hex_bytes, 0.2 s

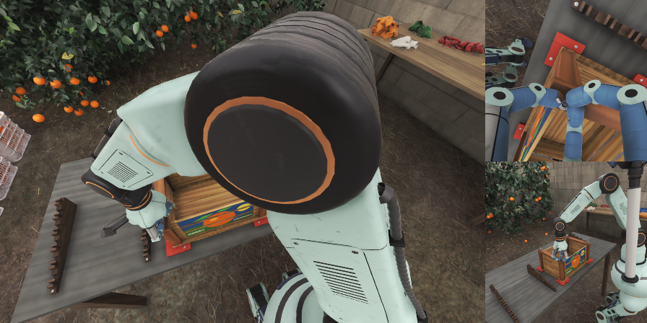R -233 539 197, 0 100 0, -25 0 97, 8, tips 0 -13 132, 12 2 129, 3 9 128. Base. Head -18 52. Camera 721, 0 79 62, 100 0 0

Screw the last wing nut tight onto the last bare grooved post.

800800800800800800F4D8008008008008008007DF7E680E800800800800800
